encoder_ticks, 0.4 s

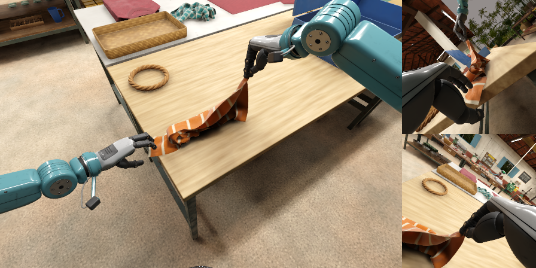R joints 77 39 -60 96 56 -63 34, 620 -132 192, 11 19 -97, 92 34 17, 0, tips 11 49 122, 22 46 124, 3 50 127. L joints 47 63 -79 108 68 10 -12, 475 166 12, 40 -45 -80, -54 59 -60, 49, tips 15 -15 124, 21 -79 125, 4 -79 125. Torso joints 269. Base. Head 0 52. Camera 159 0 516, 61 0 -79, 0 -100 0
2928,2486,1367,3142,2690,1334,2437,0,11,49,122,22,46,124,3,50,127,2579,2767,1151,3272,2817,2166,1916,49,15,-15,124,21,-79,125,4,-79,125,269,0,0,2048,2048,2641

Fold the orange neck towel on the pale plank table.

2927,2486,1367,3142,2690,1335,2437,0,21,83,101,17,21,109,5,33,116,2623,2724,1050,3192,2746,2313,1983,49,15,-14,124,21,-79,126,4,-79,125,269,0,0,2048,2048,2641
